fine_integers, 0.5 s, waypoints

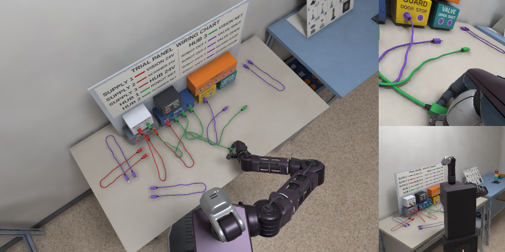R 434 -161 13, 15 32 -93, 92 -39 1, 3, tips 13 29 104, 13 51 105, 5 37 57, -8 35 50, -18 33 46. Base. Camera 43 86 1322, 38 -3 -92, -10 -100 -1
43363,-16108,1277,-24304,-16056,-4528,274,1266,2854,10429,1327,5116,10525,549,3659,5655,-802,3460,5037,-1783,3326,4588,0,0,0

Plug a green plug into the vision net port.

43448,-16130,1265,-22453,-20449,-1942,0,1367,3448,10272,1342,4604,10416,538,3645,5769,-813,3419,5083,-1763,3364,4548,6,19,-5
